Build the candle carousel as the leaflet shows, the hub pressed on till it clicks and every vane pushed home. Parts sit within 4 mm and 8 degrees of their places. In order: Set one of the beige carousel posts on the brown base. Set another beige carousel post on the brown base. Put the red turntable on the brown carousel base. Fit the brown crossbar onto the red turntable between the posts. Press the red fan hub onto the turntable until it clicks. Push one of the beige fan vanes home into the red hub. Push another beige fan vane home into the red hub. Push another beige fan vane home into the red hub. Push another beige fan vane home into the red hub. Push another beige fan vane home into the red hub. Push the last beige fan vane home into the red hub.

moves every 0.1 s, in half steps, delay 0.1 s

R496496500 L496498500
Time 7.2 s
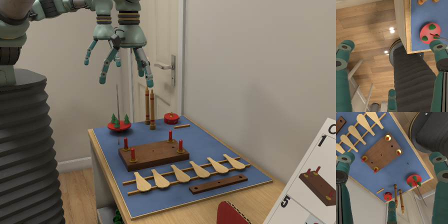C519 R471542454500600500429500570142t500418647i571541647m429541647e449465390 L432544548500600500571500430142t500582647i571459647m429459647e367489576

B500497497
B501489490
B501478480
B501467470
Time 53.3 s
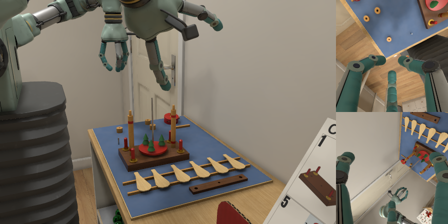C519 R503513387535558574409539513142t500418647i571541647m429541647e446506290 L451542504500600500541500409028t500522646i519489647m481489647e400490552

R509554471491524540500e534538511
R507556475487524543500
R506556476487526544500
R505556480484526545500e552536526 Le501500498
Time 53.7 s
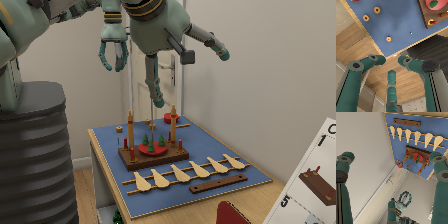C519 R505522382530569566405519523142t500418647i571541647m429541647e450512292 L451542504500600500541500409028t500522646i519489647m481489647e400490552

R503552484482528545500e552530530
R501548487479530546500e558518533 Le503498497
R499542488475532546500e561510541
R498534490472534542500e561498541 Le501498498
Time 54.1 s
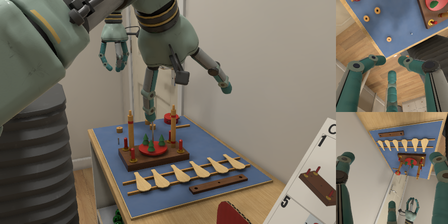C519 R505530379521581555407498537142t500418647i571541647m429541647e458515296 L451542504500600500541500409028t500522646i519489647m481489647e400489552

R495524491471534540500e559490544
R495514491468536536500e555482543
R494506489467538534500e551472543
R492498488466540531500e547466541
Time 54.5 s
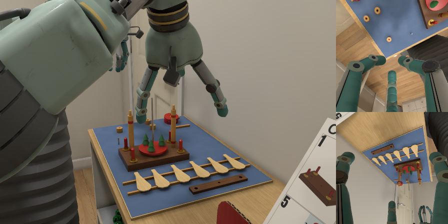C519 R505534377511592538418487555142t500418647i571541647m429541647e466513301 L451542504500600500541500409028t500522646i519489647m481489647e400489552

R491492485466540526500e540460538
R490484484468540523500e536454538
R490478484469540519500e530452536
R490474484471540515500e524454530
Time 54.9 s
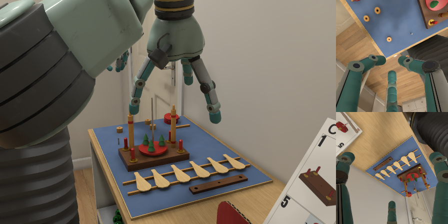C519 R504533374505598520433488574142t500418647i571541647m429541647e471506307 L451542504500600500541500409028t500522646i519489647m481489647e400489552

R489474486475538513500e520456529
R491474487476536509500e515458524
R490476489480532506500
R492478490483526503500
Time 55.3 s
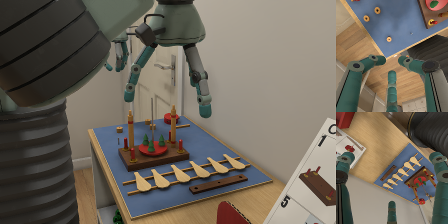C519 R503530371501600507450495586142t500418647i571541647m429541647e473500310 L451542504500600500541500409028t500522646i519489647m481489647e400489552

R491480491488522503500
R494484495490516502500
hold
R496492498
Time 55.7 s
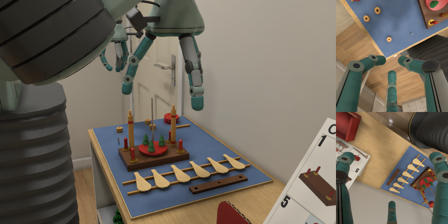C519 R502527370500600500459500591142t500418647i571541647m429541647e474497312 L451542504500600500541500409028t500522646i519489647m481489647e400489552

hold
hold
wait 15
R500506509t500507500i494497500m506497500
R505518518t500512500i490494500m510494500
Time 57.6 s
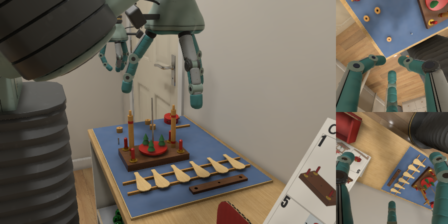C519 R502527370500600500460500592142t500420647i569540647m431540647e474497312 L451542504500600500541500409028t500522646i519489647m481489647e400489552

R513538530t500511500i490494500m510494500
R520556542t500509499i491495499m509495499
R524572553t500506500i491495500m509495500
R528582559t500505500i490494500m510494500
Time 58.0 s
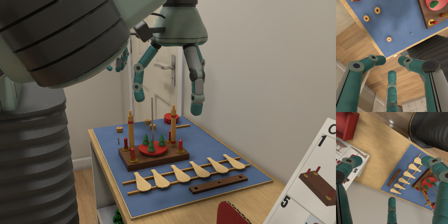C519 R505535375500600500460500591114t500434647i556532647m444532647e478500315 L451542504500600500541500409028t500522646i519489647m481489647e400489552

R530586564t500505500i490494500m510494500
R530588564t500507500i490494500m510494500
R530588564t500508500i490494500m510494500e541540551
R530588564t500508500i490494498m510494498e538538552
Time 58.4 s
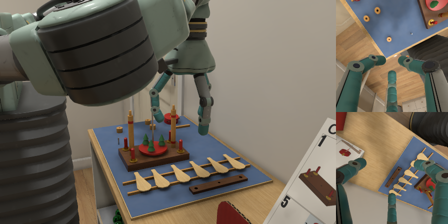C519 R510549385500600500460500591090t500442647i544525647m456525647e484507322 L451542504500600500541500409028t500522646i519489647m481489647e400489552

R530588564t500508500i490494493m510494493
R530590564t500509500i490494489m510494489
R530590564t500509500i490495489m510495489
R533588563t500512493i496498494m504498494
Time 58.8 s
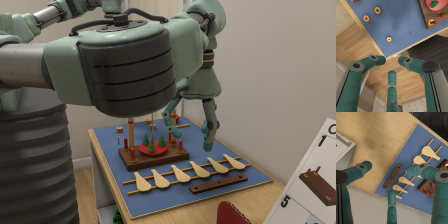C519 R515563395499600500460500591061t500453647i530517636m470517636e490513330 L451542504500600500541500409028t500522646i519489647m481489647e400489552

R533588563t500512489i497498496m503498496
R533588563t500512487
R530590564t500512495i491495495m509495495
R530590564t500498502i499500500m501500500
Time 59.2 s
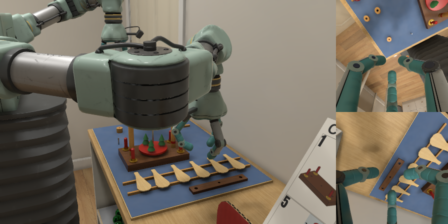C519 R520575404499600500460500592047t500468635i527515632m473515632e493519337 L451542504500600500541500409028t500522646i519489647m481489647e400489552

R530590564t500498500i502501501m498501501
R530588560t500502497i497498499m503498499
R525584551t500502496i502501501m498501501
R519578540
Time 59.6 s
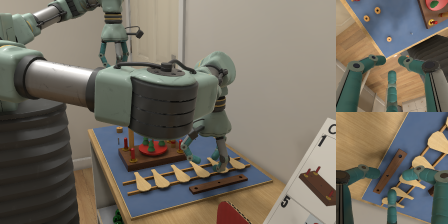C519 R526591415499600500460500591040t500470633i523513631m477513631e497529350 L451542504500600500541500409028t500522646i519489647m481489647e400489552

R511564525
R505548513
hold
hold
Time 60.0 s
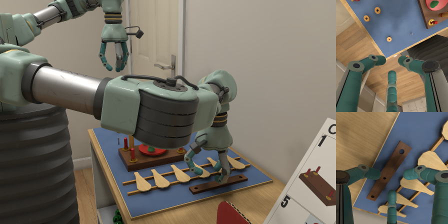C519 R528600418500600500460500592045t500469633i526515633m474515633e497533354 L451542504500600500541500409028t500522646i519489647m481489647e400489552

R497502501
hold
hold
hold
R499508497
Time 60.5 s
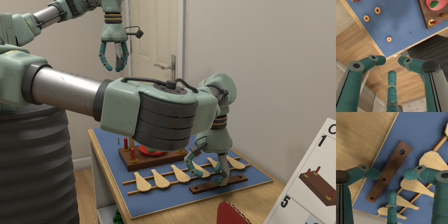C519 R528601418500600500460500592046t500469633i527515633m473515633e497535355 L451542504500600500541500409028t500522646i519489647m481489647e400489552

R497520497
R497530497
R497532497
R499524497
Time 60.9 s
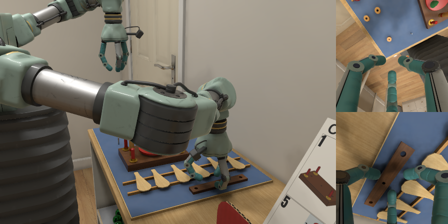C519 R528605418500600500460500591046t500469633i527515633m473515633e497537355 L451542504500600500541500409028t500522646i519489647m481489647e400489552

hold
hold
hold
hold
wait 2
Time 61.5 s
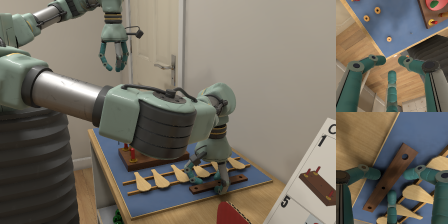C519 R528607418500600500460500591046t500469633i527515633m474515633e496538355 L451542504500600500541500409028t500522646i519489647m481489647e400489552

R499498497
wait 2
Rt500504500i495497500m504497500
hold
Rm505497500
Ri499499499m501499499
Rt500503499i497498498m504498498
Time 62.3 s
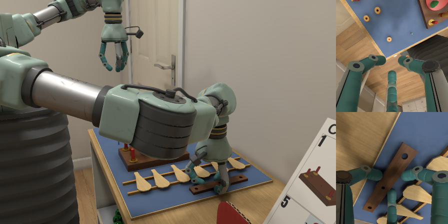C519 R528607417500600500460500591037t500472633i522513633m477513633e496538355 L451542504500600500541500409028t500522646i519489647m481489647e400489552

Rt500506498i494496497m506497497
R498492499
R498480499t500505498i495497498m504497498
R494460504t500506498i496496498m503496498
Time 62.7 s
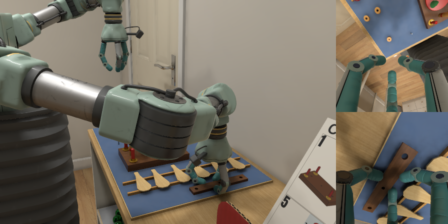C519 R528607417500600500460500592031t500474632i519512631m481512631e496538355 L451542504500600500541500409028t500522646i519489647m481489647e400489552

R487436509i497496498
R473416525i499496499
R457400542
R441392559t500505497i500496499m500496499
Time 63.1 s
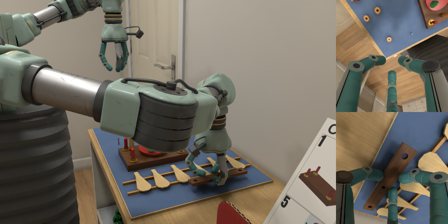C519 R527599419500600500460500591029t500474633i517512631m482512631e497534355 L451542504500600500541500409028t500522646i519489647m481489647e400489552

R429390569t500504498i501497500m499497500
R422388575t500503498i502497500m498497500
R422388576i503497500
R422388576t500503499i503498500m498498500
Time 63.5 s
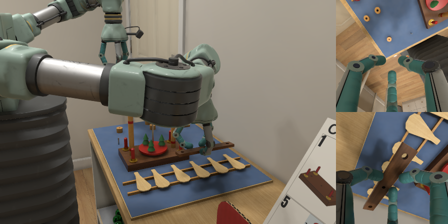C519 R516581430500600500460500592030t500474632i518512631m482512631e500523363 L451542504500600500541500409028t500522646i519489647m481489647e400489552

R422388576t500503499i500499500m500499500
R419390577i499498499m501498499
R419392577t500504498i498497498
R415402580m502497498
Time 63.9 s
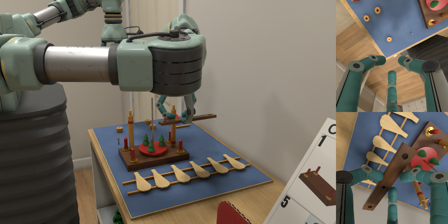C519 R504564442500600500460500592031t500474632i519512632m481512632e501513374 L451542504500600500541500409028t500522646i519489647m481489647e400489552

R411418585t500505498i496496498m503496498
R411446585t500506498m504496498
R417474581i496496498
R433498566i497496498
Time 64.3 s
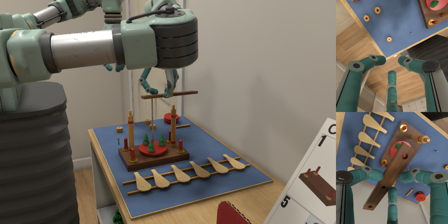C519 R493553454500600500460500592030t500474633i518512631m481512632e499507386 L451542504500600500541500409028t500522646i519489647m481489647e400489552

R453512545t500504499i500498500m501497499
R472516523i501498500m500497499
R488510508502500501500
Rt500503498i502498500
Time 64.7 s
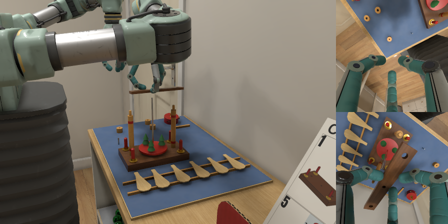C519 R484554463500600500460500592030t500475633i517512632m482513632e497509396 L451543505500600500541500409028t500522646i519489647m481489647e400489552

Rt500503499m499498500
Rt500502499i502498500
hold
Rm499498500
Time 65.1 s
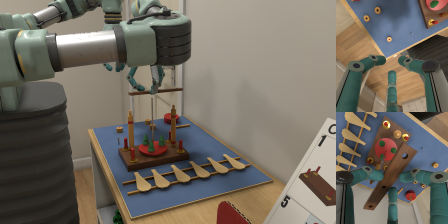C519 R483554464500600500460500591031t500475633i519513632m481513632e497509396 L451542504500600500541500409028t500522646i519489647m481489647e400489552

hold
hold
R498498495t500503499i500498500m500498499
hold
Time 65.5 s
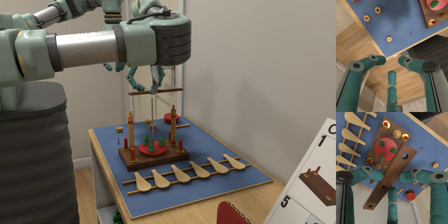C519 R483554464500600500460500591031t500475633i519513632m481513632e497509396 L451542505500600500541500409028t500522646i519489647m481489647e400489552

hold
hold
hold
R498498495502500501500
R496498489504500502500
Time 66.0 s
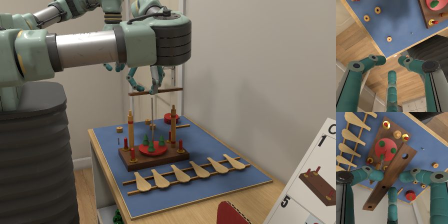C519 R483554463500600500460500591031t500475633i519513632m481513632e498509396 L451542505500600500541500409028t500522646i519489647m481489647e400489552

R495498487505500502500
R495498482507500503500
R493498481507500503500
R493498481509500504500
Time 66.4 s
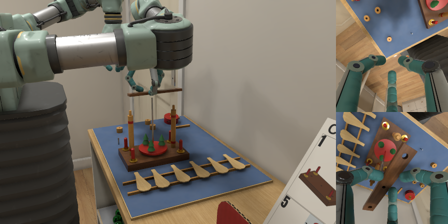C519 R483555462498600503460497591031t500475633i519513633m481513632e498510394 L451542505500600500541500409028t500522646i519489647m481489647e400489552

R492498483509500504500
R495498482509500504500
R493500481509500504500
R493498481507500503500
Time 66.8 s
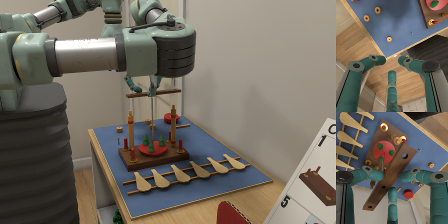C519 R482555460496600508460492591031t500475633i519513633m481513632e499513389 L451542504500600500541500409028t500522646i519489647m481489647e400489552

R493500481507500503500
R492500483507500503500
R493502486507500503500
R496504489
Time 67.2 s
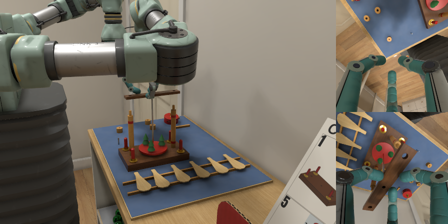C519 R481555457494599512460487591031t500475633i519513633m481513632e500516386 L451542504500600500541500409028t500522646i519489647m481489647e400489552

R497508492504500502500
R498510495
R497512497
R499512497
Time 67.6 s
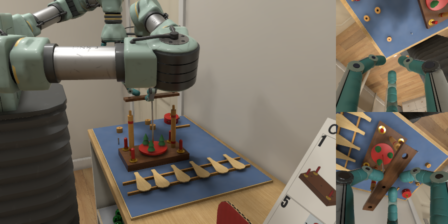C519 R481557457494599514460485590031t500475633i519513633m481513632e500518383 L451542504500600500541500409028t500522646i519489647m481489647e400489552

R499512497
R499512497
R499514497
R499514497
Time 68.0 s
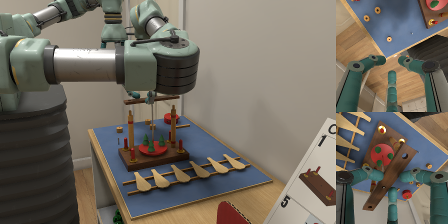C519 R481559457493599514460485590031t500475633i519513633m481513632e500520383 L451542504500600500541500409028t500522646i519489647m481489647e400489552

R499514497
R498512499
R498512499
R498512499
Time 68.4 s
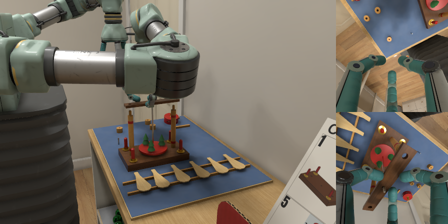C519 R481561457494599514460485590031t500475633i519513633m481513632e500521383 L451542504500600500541500409028t500522646i519489647m481489647e400489552

R499514497
R499514497
R499514497
R499512497
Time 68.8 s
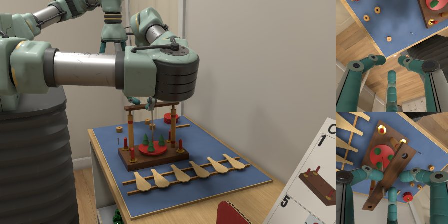C519 R481564457493599514460485590031t500475633i519513633m481513632e500523383 L451542504500600500541500409028t500522646i519489647m481489647e400489552

R499512497
R499512497
R498512499
R498512499
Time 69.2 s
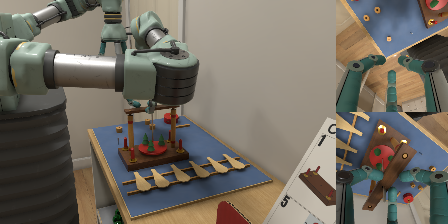C519 R481566457494599514460485590031t500475633i519513633m481513632e500525382 L451542504500600500541500409028t500522646i519489647m481489647e400489552

R496512498
R497510497
R497506497
R499502497
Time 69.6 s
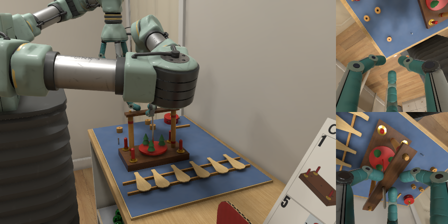C519 R481568457494599514460485590031t500475633i519513632m481513632e500526382 L451542504500600500541500409028t500522646i519489647m481489647e400489552

Ri499498499
Ri498498498
hold
Ri498497498m502497499
Rm501498499 L501498498t500505501i504498500m496498500
Rt500501500i500499500m500499500 L507506503t500513501i511493500m489493500
R499498497t500499500i501500500m499500500 L519516511502500501500t500520500i518490500m482490500
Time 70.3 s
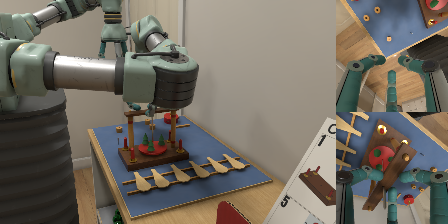C519 R481568457494599514460485590031t500475633i519513632m481513632e500526382 L451542504500600500541500409033t500525647i521488647m479488647e400489552

R499486497t500498500i502501500m498501500 L540536523504500502500t500519500i518490500m483490500
R499468497t500496500i504502500m496502500 L561552534505500502500
R501438494t500495500i505503500m495503500 L579568544505500502500
R501414487i506502501m495502501 L589578551507500503500
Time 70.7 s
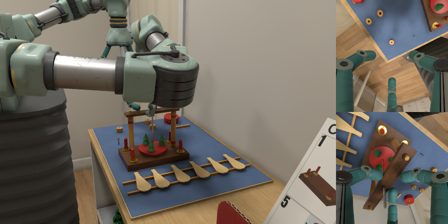C519 R481567457494599514460485590035t500472633i520514632m479514632e500526382 L456547507499600501541501409073t500545647i539478647m462478647e402491552

R508408464498500499500m496501501 L592584553507500503500
R515416439496500498500 L594586554507500503500
R526436404493500497500 L594586554508500501500
R535452380491500496500i501500500m499500500 L596586554508500501500
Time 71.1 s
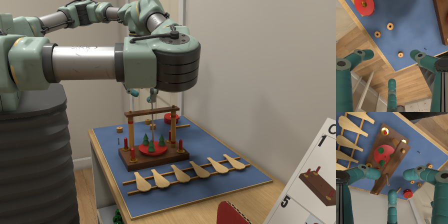C519 R482553451494599513460486591045t500469633i526516633m474515633e501514377 L472561517497600505541506409077t500546647i541477647m460477647e414498548

R540464362491500496500 L596586554508500501500
R541470356489500495500 L596584554508500501500
R542474354489500495500 L594586554508500501500
R541474356489500495500 L588584553508500501500
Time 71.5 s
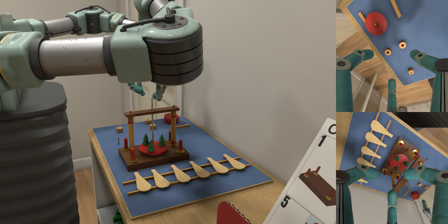C519 R489548431497600508460492591046t500468633i527516633m474515633e499508357 L487575526495600508541510409077t500546647i541477647m460477647e425506541

R539474360489500495500 L573582546508500501500
R537476370489500495500 L557576539
R529478392 L535562525
R520484421493500497500 L518546515503500499500
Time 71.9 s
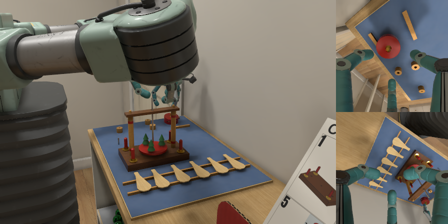C519 R496544409499600503460497591046t500468633i527516633m473516633e493504338 L499588533493599512540513410077t500546647i541477647m460477647e434515532

R510488454 L506526507
hold
L497502503
hold
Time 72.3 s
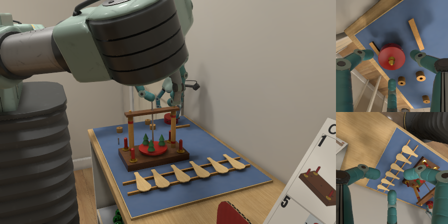C519 R498543401500600500460500591046t500468633i527516633m473516633e490503334 L501593534493599513540514410077t500546647i541477647m460477647e436518531

hold
hold
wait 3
R496498505
hold
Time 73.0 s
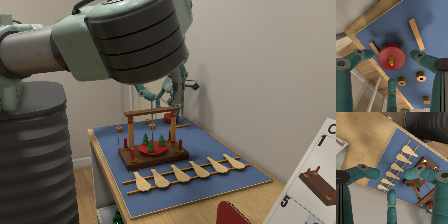C519 R498543401500600500460500592046t500468633i527516633m473516633e490503334 L501593534493599513540514410077t500546647i541477647m460477647e435518531

hold
hold
hold
L496510500
L493524501
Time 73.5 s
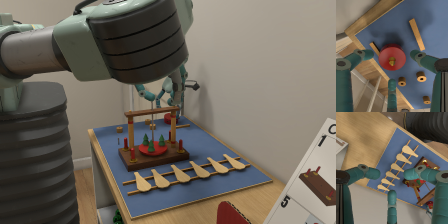C519 R498543401500600500460500592046t500468633i527516633m473516633e491503334 L501593534493599513540514410077t500546647i541477647m460477647e435518531

L492536503501500498500
L492538503
L494528504
hold
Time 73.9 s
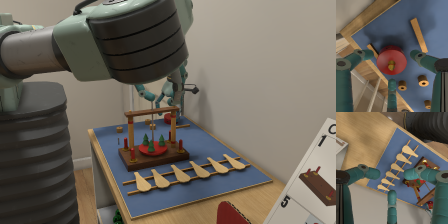C519 R498543401500600500460500591046t500468633i527516633m473516633e491503334 L500598535494599513541514410077t500546647i541477647m460477647e435521531

hold
hold
hold
Lt500496500i496502500m504502500
Lt500495500
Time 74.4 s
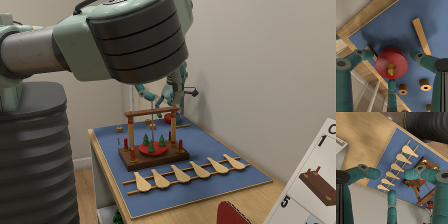C519 R498543401500600500460500591046t500468633i527516633m473516633e491503334 L500600535494599513541514410077t500546647i541477647m460477647e435522531

Lt500495500i495502500m504502500
Lt500494500i495502500m504503500
Lt500494500i495503500m504503500
Lt500494500i495503500m505503500
